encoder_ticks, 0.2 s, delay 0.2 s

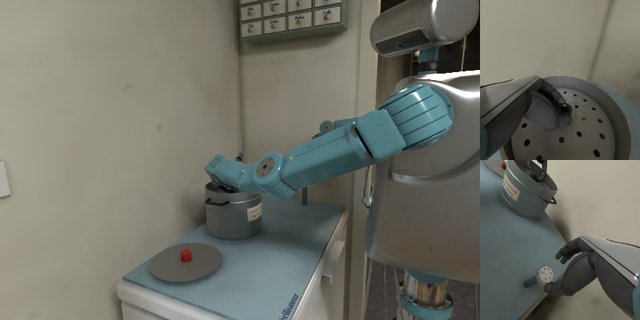R joints 66 70 -71 84 96 -47 -23, 517 -414 178, 0 1 -100, 87 49 0, 54, tips 15 12 124, 24 81 126, 6 81 126. L joints 63 4 -44 40 77 -44 9, 647 -18 174, -13 -68 -72, -98 21 -2, 25, tips 15 -26 124, 21 -66 125, 4 -66 125. Torso joints 415. Base. Camera -12 837 504, 57 -80 -19, -81 -58 -4
2800,2845,1237,3004,3135,1512,1792,54,15,12,124,24,81,126,6,81,126,2760,2092,1542,2501,2920,1545,2153,25,15,-26,124,21,-66,125,4,-66,125,415,0,0,2048

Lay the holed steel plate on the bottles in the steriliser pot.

2800,2845,1237,3004,3136,1513,1791,54,15,12,124,24,81,126,6,81,126,2761,2088,1543,2493,2922,1547,2147,6,16,-33,123,21,-61,124,4,-63,124,415,0,0,2048
